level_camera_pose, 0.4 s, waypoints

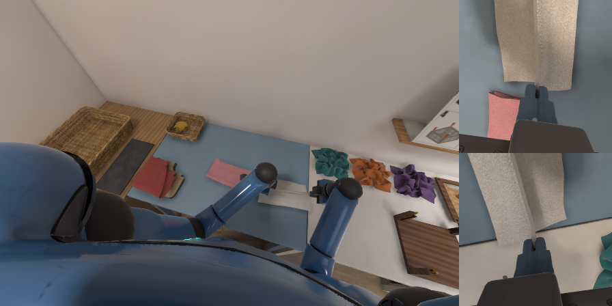R 384 731 262, -2 97 26, 19 -25 95, 2. L 165 726 297, 17 97 18, -33 22 -92, 3. Base. Camera 1610, 0 83 56, 100 0 0
R596683316498597526519475595002 L541682324517597518467522408003 B500500500

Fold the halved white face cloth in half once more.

R597689324496599515520486597000 L542687332514599509467513407005
